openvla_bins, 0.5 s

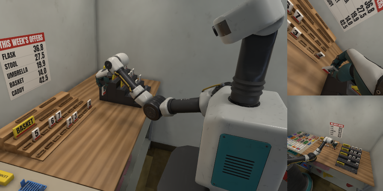R -238 -50 1086, -6 74 67, -96 -22 15, 4, tips 15 37 124, 24 56 125, 7 56 125, -10 41 58, -21 40 53. Base. Camera 619, 9 -89 -44

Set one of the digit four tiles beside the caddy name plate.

209 93 164 126 127 125 0 128 128 128 128 128 128 128 128 128 127 130 127 127 129 127 128 128 128
